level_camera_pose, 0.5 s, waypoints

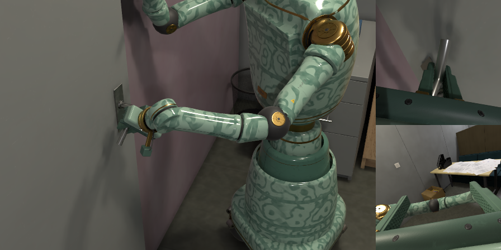R -58 684 1575, 46 7 -89, -89 10 -45, 110. L -207 1026 1405, -60 57 56, -74 -66 -13, 16. Camera 2009, -2 59 81, 100 3 0
R486671644546507411411510455110 L448757601440557556426434487016

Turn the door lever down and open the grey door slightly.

L485751567441562552446422532000
